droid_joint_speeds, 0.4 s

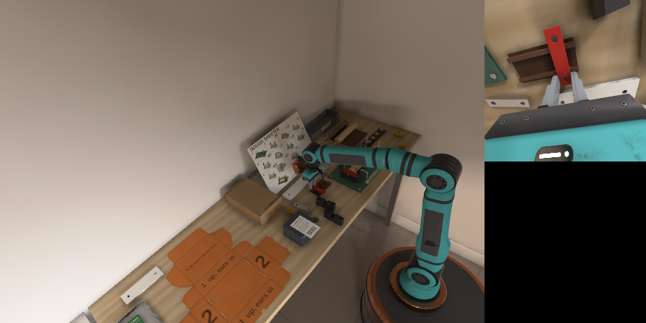R joints 14 3 104 0 73 6, 657 -147 26, 0 0 -100, 33 94 0, 23. Base. Camera 349 1047 1269, 39 -66 -64, -90 -41 -13

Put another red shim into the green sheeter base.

[0.01, -0.04, -0.17, 0.00, 0.21, -0.01, 0.86, 0.000, 0.000, 0.000]
